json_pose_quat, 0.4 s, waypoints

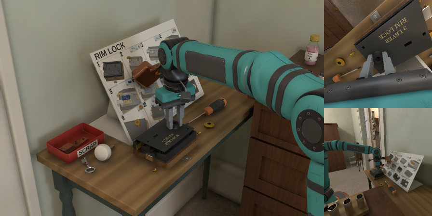R 744 43 71, 0 0 -100, -13 99 0, 24. Base. Camera -200 497 725, 79 -35 -50, -40 -92 1
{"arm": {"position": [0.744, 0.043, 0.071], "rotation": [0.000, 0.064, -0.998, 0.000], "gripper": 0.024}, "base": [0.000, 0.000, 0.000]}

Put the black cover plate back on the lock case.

{"arm": {"position": [0.742, 0.043, 0.064], "rotation": [0.004, 0.065, -0.998, 0.000], "gripper": 0.001}}
